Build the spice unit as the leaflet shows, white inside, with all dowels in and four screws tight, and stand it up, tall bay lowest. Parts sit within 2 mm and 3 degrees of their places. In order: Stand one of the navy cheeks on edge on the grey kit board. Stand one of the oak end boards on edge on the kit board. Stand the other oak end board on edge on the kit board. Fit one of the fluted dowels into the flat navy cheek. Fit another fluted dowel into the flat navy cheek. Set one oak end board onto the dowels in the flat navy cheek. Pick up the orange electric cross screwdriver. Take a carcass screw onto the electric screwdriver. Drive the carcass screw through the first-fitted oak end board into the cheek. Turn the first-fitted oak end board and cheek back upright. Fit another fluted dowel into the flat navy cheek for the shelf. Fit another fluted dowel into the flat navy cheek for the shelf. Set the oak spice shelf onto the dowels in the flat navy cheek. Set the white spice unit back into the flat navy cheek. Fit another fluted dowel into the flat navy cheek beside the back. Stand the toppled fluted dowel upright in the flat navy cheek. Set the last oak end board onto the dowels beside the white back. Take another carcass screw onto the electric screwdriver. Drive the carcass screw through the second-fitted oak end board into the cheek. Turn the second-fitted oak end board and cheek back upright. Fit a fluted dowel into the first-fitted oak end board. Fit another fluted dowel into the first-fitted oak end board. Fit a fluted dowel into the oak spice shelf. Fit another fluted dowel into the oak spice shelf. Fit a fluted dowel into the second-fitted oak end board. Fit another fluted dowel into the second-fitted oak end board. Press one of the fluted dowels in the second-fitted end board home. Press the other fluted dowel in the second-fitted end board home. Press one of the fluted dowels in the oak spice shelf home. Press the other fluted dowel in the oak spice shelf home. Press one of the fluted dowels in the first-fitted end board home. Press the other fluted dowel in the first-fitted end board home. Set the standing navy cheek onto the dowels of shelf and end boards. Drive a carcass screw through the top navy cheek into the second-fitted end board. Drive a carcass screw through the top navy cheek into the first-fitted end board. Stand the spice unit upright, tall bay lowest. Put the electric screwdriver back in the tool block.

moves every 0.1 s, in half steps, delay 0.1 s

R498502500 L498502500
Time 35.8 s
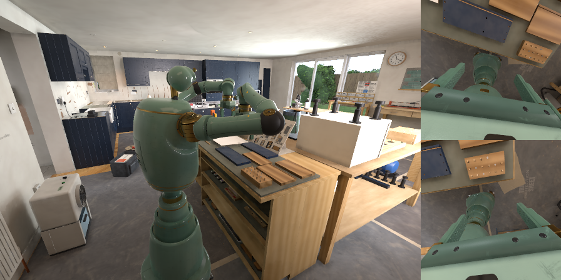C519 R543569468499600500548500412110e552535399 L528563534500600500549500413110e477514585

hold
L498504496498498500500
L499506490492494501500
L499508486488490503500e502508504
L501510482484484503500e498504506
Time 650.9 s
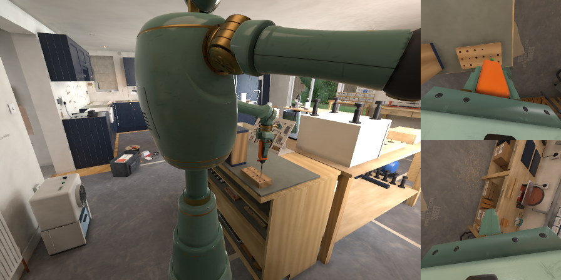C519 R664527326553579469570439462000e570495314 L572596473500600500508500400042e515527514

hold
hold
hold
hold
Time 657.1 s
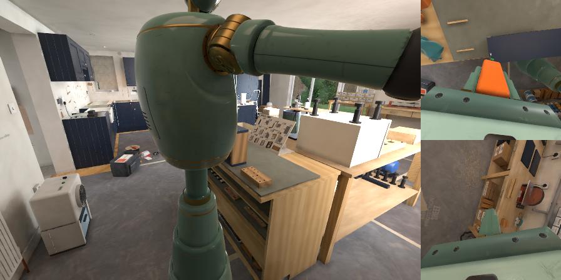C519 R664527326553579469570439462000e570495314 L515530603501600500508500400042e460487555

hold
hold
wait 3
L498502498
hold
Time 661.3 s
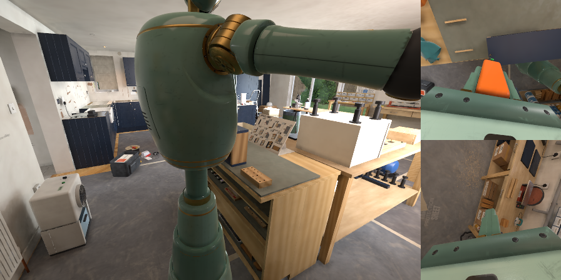C519 R664527326553579469570439462000e570495315 L515538603501600500508500400042e460489555

L498512500
L498518498
L498522500
L500524502
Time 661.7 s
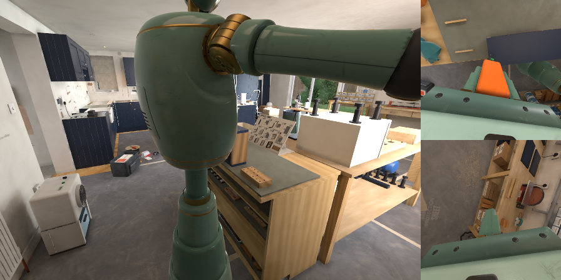C519 R664527325553579469570439462000e570495315 L514538602501600501509501400042e459490555

L500526502
L500528502
hold
hold
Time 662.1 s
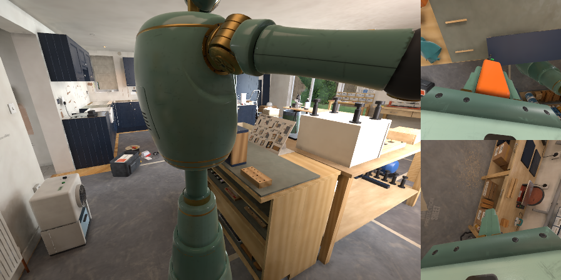C519 R664527325553579469570439462000e570495315 L514538602501600501509501400042e459490555

L500528502
L500528502
L500528502
L500528502
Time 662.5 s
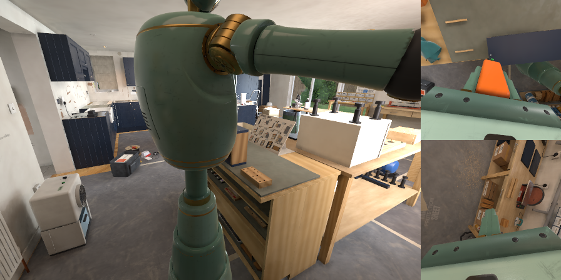C519 R664527325553579469570439462000e570495315 L514539602501600501509501400042e459490555

hold
L500528502
hold
L500528502
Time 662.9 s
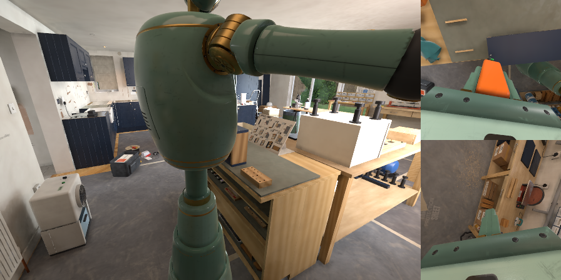C519 R664527325553579469570439462000e570495315 L514539602501600501509501400042e459490555

hold
L500528502
hold
L500528500
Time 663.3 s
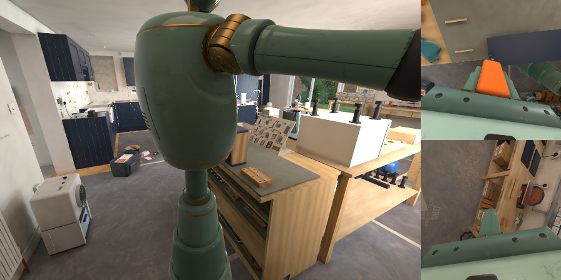C519 R664527325553579469570439462000e570495315 L514539602501600501509501400042e459490555

hold
L500528502
L500528502
hold
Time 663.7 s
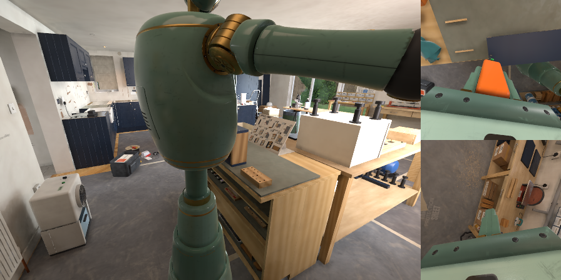C519 R664527325553579469570439462000e570495315 L514540602501600501509501400042e459490555

L500528502
L500528502
hold
L500528500
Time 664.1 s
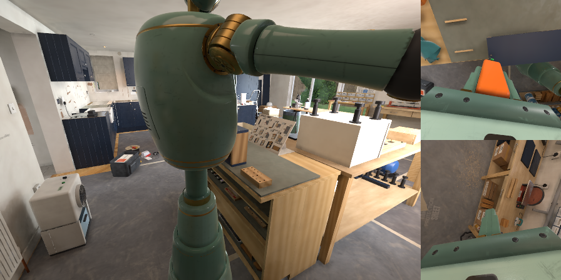C519 R664527325553579469570439462000e570495315 L514540602501600501510501400042e459490555

L500530500
hold
L500528502
hold
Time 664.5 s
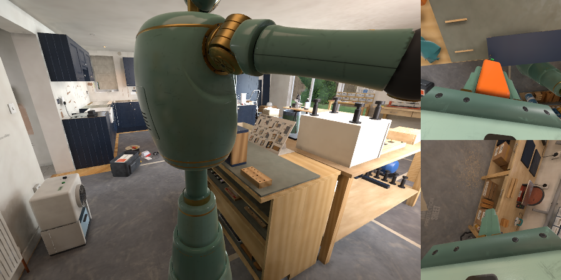C519 R664527325553579469570439462000e570495315 L514540602501600502510502400042e459490555

L500528502
hold
L500530500
hold
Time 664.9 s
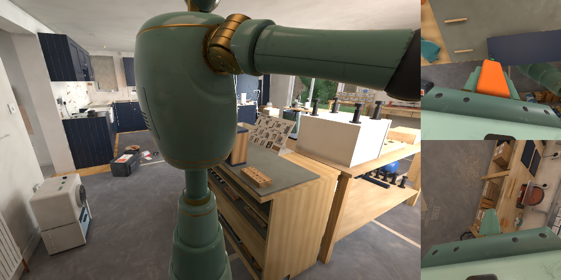C519 R664527325553579469570439462000e570495315 L514541602501600501510501400042e459491555

hold
hold
L500528502
L500528502
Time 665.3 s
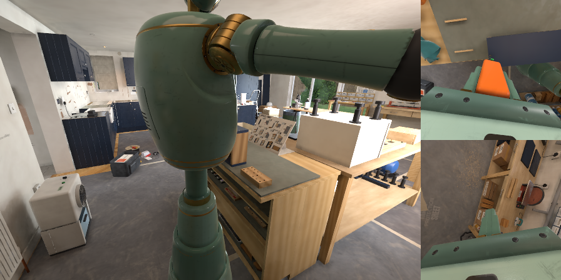C519 R664527325553579469570439462000e570495315 L514541602501600502510501401042e459491555

L500530502
hold
hold
hold
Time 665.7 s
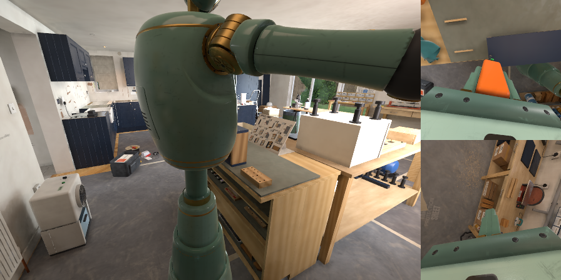C519 R664527325553579469570439462000e570495315 L514541602501600501510501401042e459491555

hold
L500530500
hold
hold
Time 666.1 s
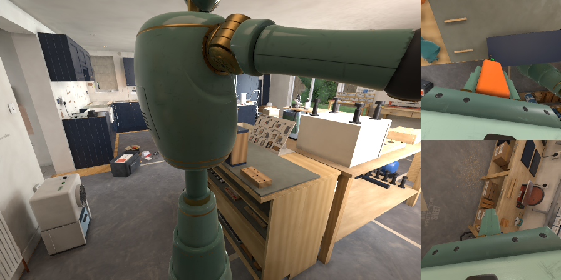C519 R664527325553579469570439462000e570495315 L514542602501600501510501401042e459491555

hold
hold
L500528502
L500530502
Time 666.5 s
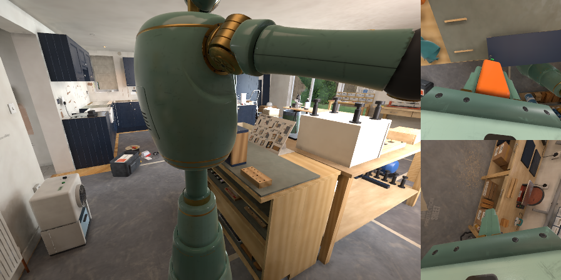C519 R664527325553579469570439462000e570495315 L514542602501600502510501401042e459491555

hold
hold
hold
hold
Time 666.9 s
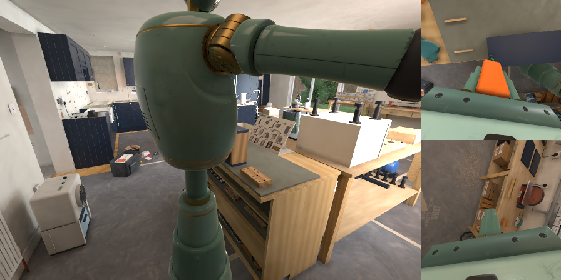C519 R664527325553579469570439462000e570495315 L514542602501600501510501401042e459491555

hold
L500530500
hold
hold
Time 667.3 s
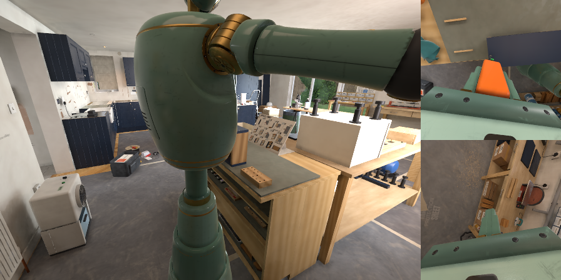C519 R664527325553579469570439462000e570495315 L514542602501600502510501401042e459491555

hold
hold
hold
L500530502
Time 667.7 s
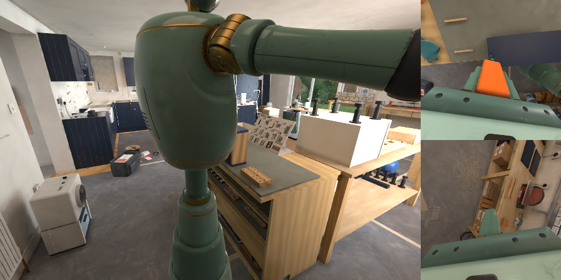C519 R664527325553579469570439462000e570495315 L514542602501600502510502401042e459491555

hold
hold
hold
hold
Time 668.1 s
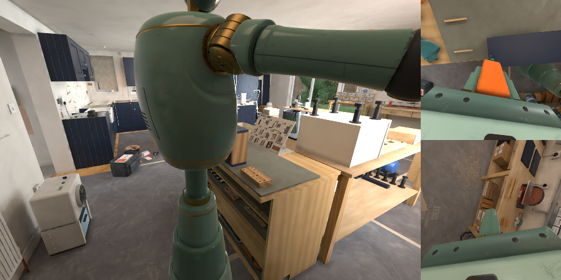C519 R664527325553579469570439462000e570495315 L514543602501600502511501401042e459491555

hold
L502530500
hold
hold
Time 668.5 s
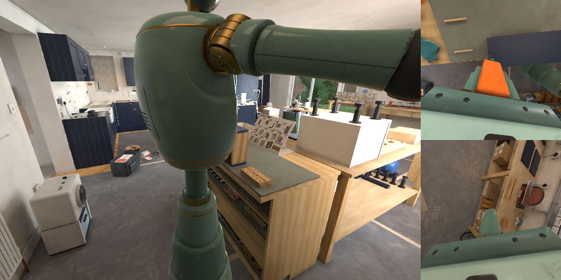C519 R664527325553579469570439462000e570495315 L514543602501600502511501401042e459491555

hold
hold
hold
hold
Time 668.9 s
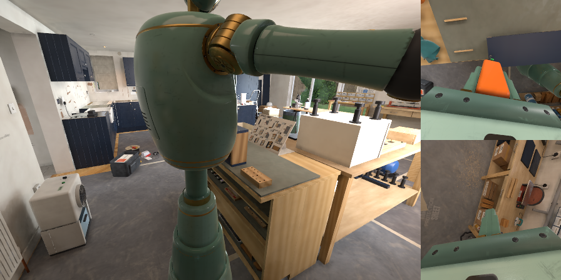C519 R664527325553579469570439462000e570495315 L514543602501600502511502401042e459491555

L500530500
hold
hold
hold
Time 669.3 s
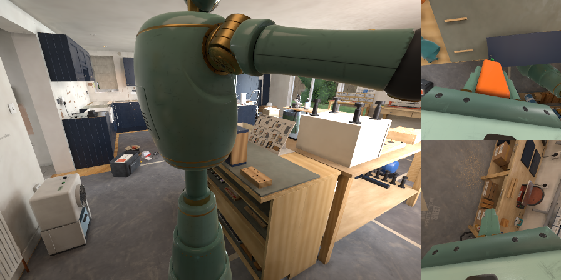C519 R664527325553579469570439462000e570495315 L514543602501600502511502401042e459491555

hold
hold
hold
hold
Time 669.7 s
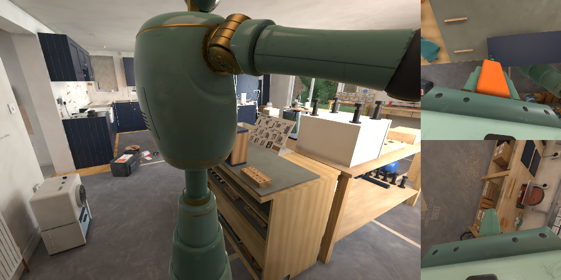C519 R664527325553579469570439462000e570495315 L514543602501600502511502401042e459491555

hold
hold
hold
hold
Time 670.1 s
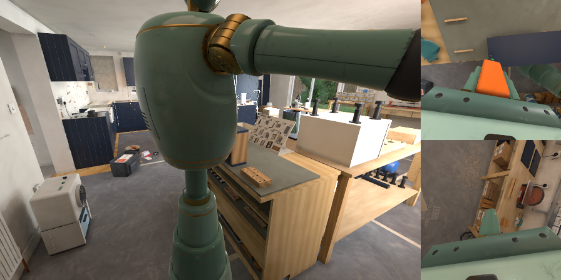C519 R664527325553579469570439462000e570495315 L514543602501600502511502401042e459491555

hold
hold
hold
hold
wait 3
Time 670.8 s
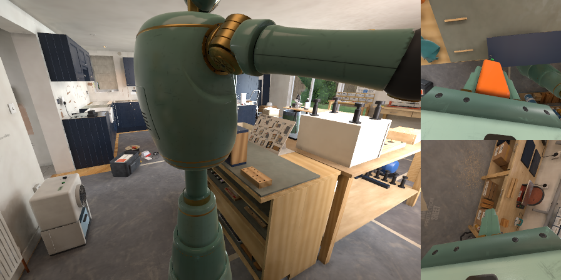C519 R664527325553579469570439462000e570495315 L514543602501600502511502401042e459491555

hold
hold
hold
hold
hold
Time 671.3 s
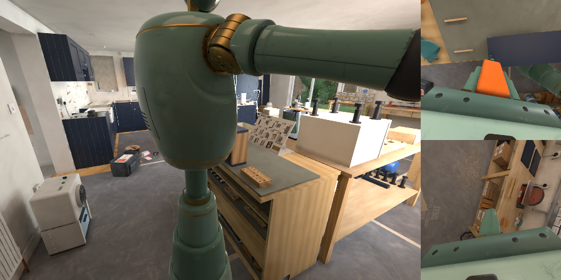C519 R664527325553579469570439462000e570495315 L514543602501600502511502401042e459491555

hold
hold
hold
hold
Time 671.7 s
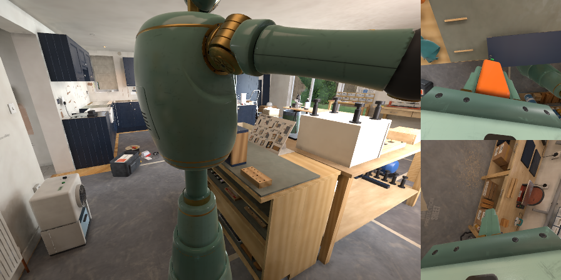C519 R664527325553579469570439462000e570495315 L514543602501600502511502401042e459491555

hold
hold
hold
hold
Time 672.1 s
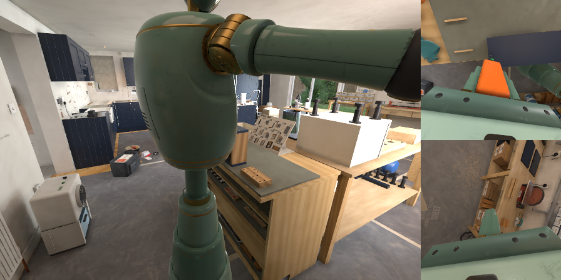C519 R664527325553579469570439462000e570495315 L514543602501600502511502401042e459491555

hold
hold
R502512502488498499540
R502524496476494498540 L500528502
R505540490458490497540 L502524502
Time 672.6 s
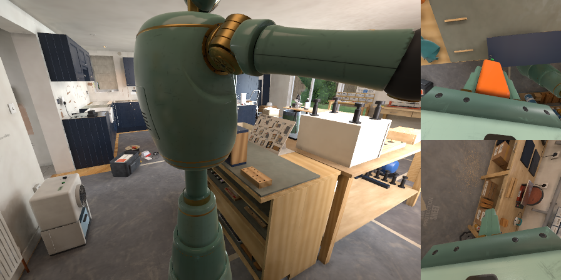C519 R664528325553578467570437465000e570496315 L514543602501600502511502401042e459491555

R505550488444486496515 L502520500
R506552494436480493500 L500514500
R506548502434476491500 L500510500
R501546516434470491500 L500506500
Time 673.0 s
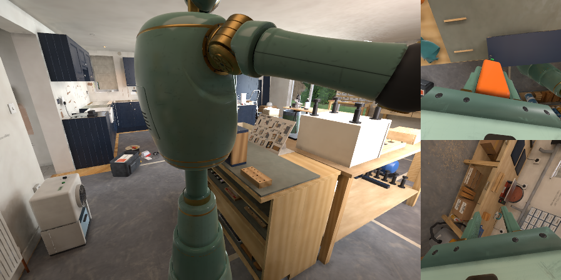C519 R665537322560560446570428498046e570501316 L514543603501600501510501400042e459491555

R498544530436466491500 L500500500
R493544548438462492500 L500496498
R488544559443458490500 L500492498
R481548571447454490500 L500488498
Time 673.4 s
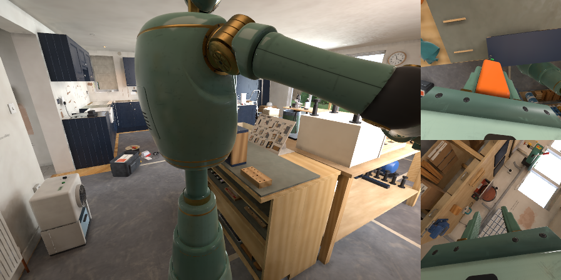C519 R665546329577528442560436549046e569508318 L514542603501600500508500400042e460491555

R472552582448450492500 L498486498
R462554589452448493500 L498482500
R451558595456446493500e494518506 L498480500
R441558594462448493500e496516506 L500480500
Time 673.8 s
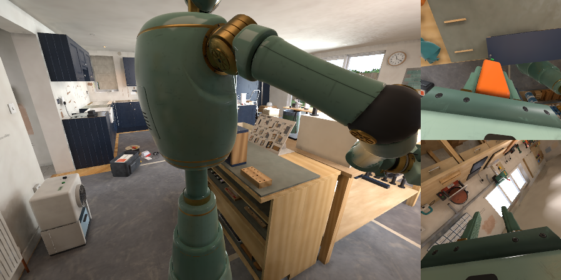C519 R661555344593507464535457583046e567514320 L514540603501600500508500400042e460490555

R433560595468448494500e494518506 L500478500
R423560593472448496500 L500476498
R416558584474450496500 L498476498
R412556578478452496500 L498478500
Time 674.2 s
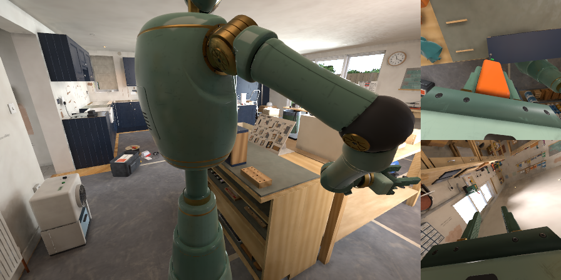C519 R645569368600498507493484598046e565518321 L515534603501600500508500400042e460488555

R417552570482456497500 L500480500
R436538552486466497500 L500486500
R460526531490478499500 L500492500
R481514515496490500500
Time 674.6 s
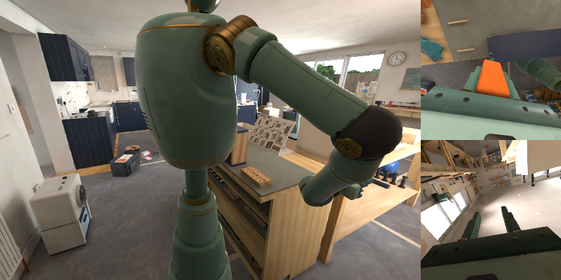C519 R628579383593499538462499593046e564521322 L514529603501600500508500400042e461487555

L500500498
hold
hold
hold
hold
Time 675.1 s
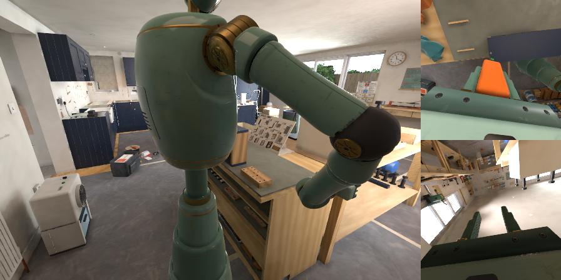C519 R625580385591500542458500591046e563522322 L515529603501600500508500400042e461487555

hold
B500502500
B499505500
B498508500
B498510500
B498512500
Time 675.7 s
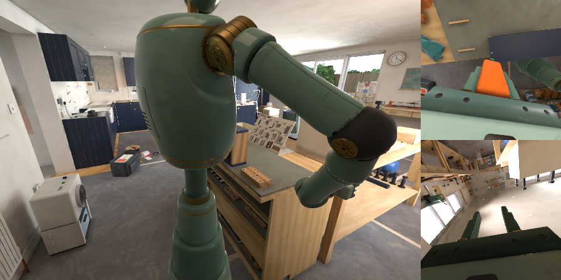C519 R624581386591500542458500591046e562522324 L514529604501600500508500400042e460487557

B497515500
B496518500
B496520500
B496522500
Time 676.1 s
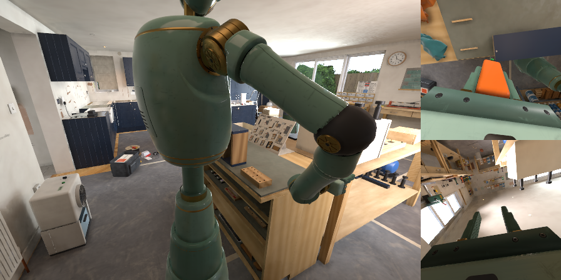C519 R620581391591500542458500591046e558522329 L510529610501600500508500400042e456487562

B495525500
B495527499
B494529499
B494531500
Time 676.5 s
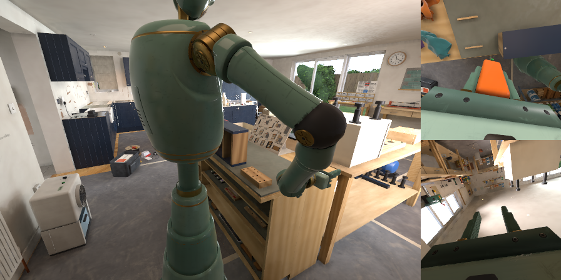C519 R615580399591500542458500591046e552522338 L504529617501600500508500400042e450487571

B494533500
B493535500
B493536500
B493537500
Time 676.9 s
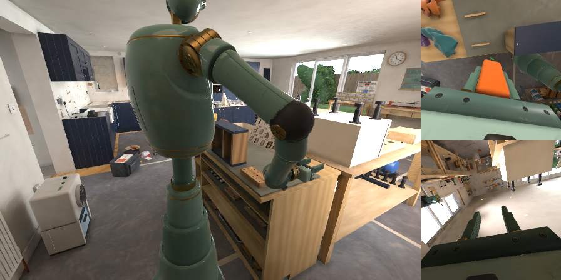C519 R605581412591500542458500591046e543522350 L495529630501600500508500400042e441487583

B492539500
B492542499
B492543499
B491544500
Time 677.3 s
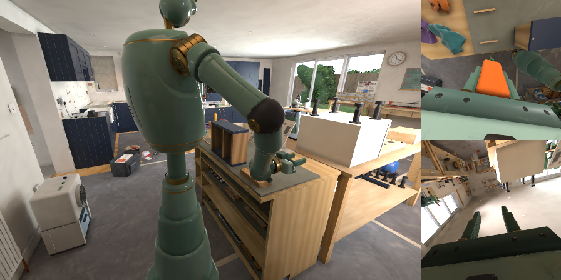C519 R595580426591500541459500591046e533522364 L485529644501600500508500400042e431487597

B491544500
B491545500
B491546500
B491547500
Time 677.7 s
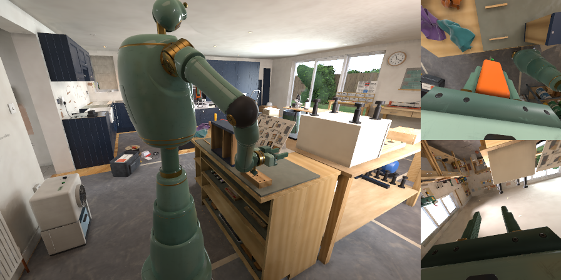C519 R583580442591500541459500591046e521522380 L473529660501600500508500400042e419487613

B491547499
B490549499
B490548500
B491548500
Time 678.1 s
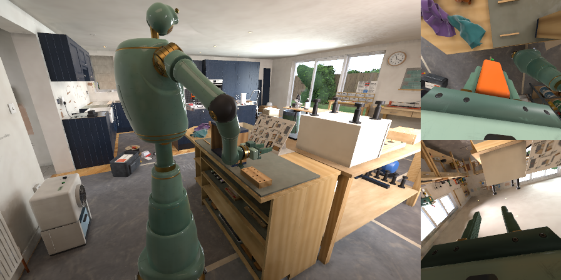C519 R570580459591500541459500591046e508522397 L461529678501600500508500400042e407487630

B491547500
B490547500
B491547499
B491547499
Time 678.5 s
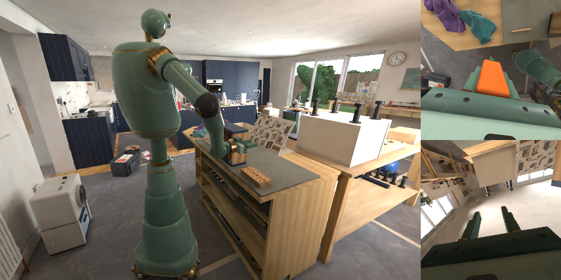C519 R559580474591500541459500591046e495522414 L450529693501600500508500400042e394487647

B491546500
B491546500
B491546500
B491544500
